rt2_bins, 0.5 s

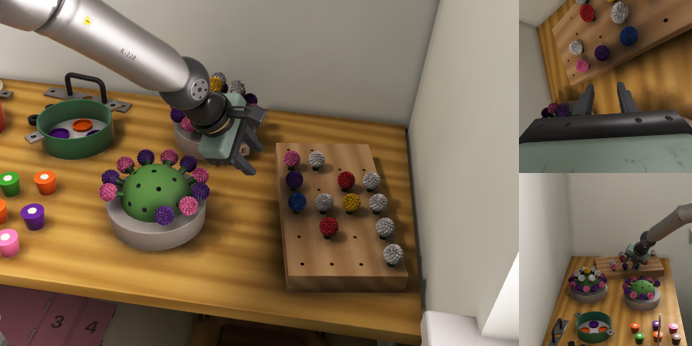R 594 -202 119, 37 -42 -83, -88 11 -46, 38. Camera -218 -307 736, 78 9 -62, 14 -99 4

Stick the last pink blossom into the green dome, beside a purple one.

0 163 107 122 71 167 153 168
